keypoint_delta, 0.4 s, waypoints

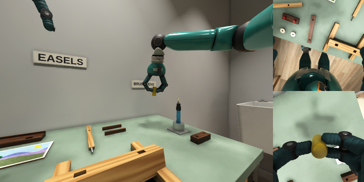R 92 9 515, -4 96 28, 99 0 15, 11, tips 0 -16 129, 12 12 130, -12 13 131. L -239 -143 157, 0 100 0, 69 0 73, 126, tips 0 75 145, 12 -74 147, -12 -74 147. Base. Camera 182, 0 1 100, 100 0 0

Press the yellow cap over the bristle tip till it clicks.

R593489430513501500490501497t500515491i500488494m500486492 L500500500500500500500500500 B500500500
